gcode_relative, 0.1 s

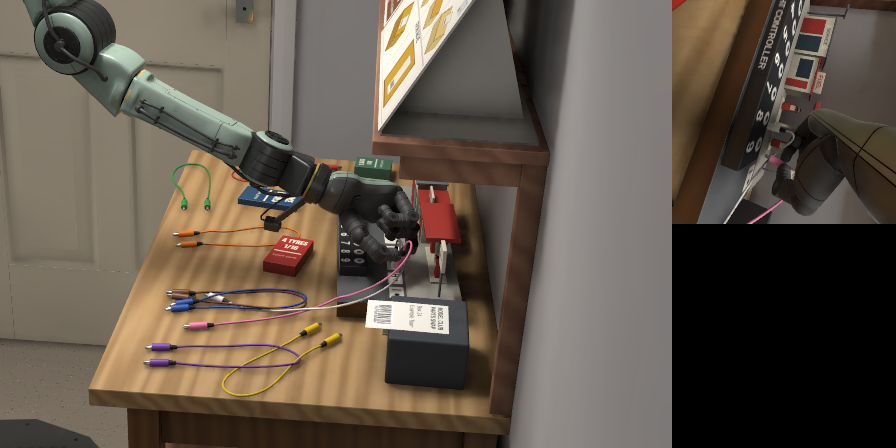R 717 -223 76, 52 -72 -47, 81 59 0, 0, tips 22 42 129, 25 65 131, 9 53 79, -14 50 70. Camera 402 -1720 866, 12 89 -44, 99 -11 5

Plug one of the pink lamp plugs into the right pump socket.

G91 G1 X0.3 Y0.0 Z-1.9 A0.0 B0.0 C0.0 S0.3
